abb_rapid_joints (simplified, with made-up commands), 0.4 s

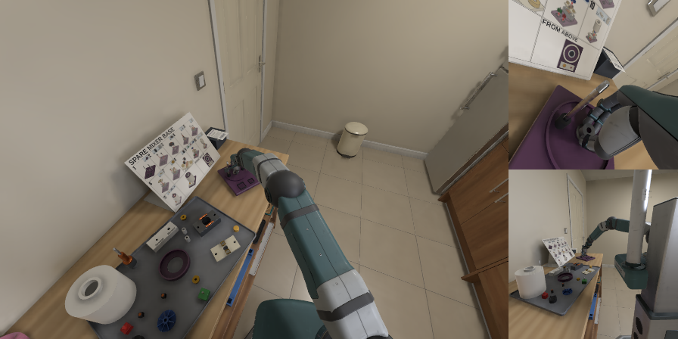R joints -33 70 52 17 1, 706 434 40, 6 5 -100, 84 53 8, 12, tips 15 33 123, 23 60 125, 6 59 125. Torso joints 686. Base. Camera 15 187 781, 69 15 -71, 21 -98 0
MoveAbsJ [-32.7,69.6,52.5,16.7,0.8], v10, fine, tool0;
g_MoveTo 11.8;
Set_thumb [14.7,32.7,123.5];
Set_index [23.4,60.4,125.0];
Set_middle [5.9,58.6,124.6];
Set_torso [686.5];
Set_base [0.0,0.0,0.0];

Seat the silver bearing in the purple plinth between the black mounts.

MoveAbsJ [-32.8,68.9,52.5,18.3,0.8], v20, fine, tool0;
g_MoveTo 0.0;
Set_thumb [18.1,59.5,112.8];
Set_index [20.8,45.4,119.3];
Set_middle [5.4,45.9,118.9];
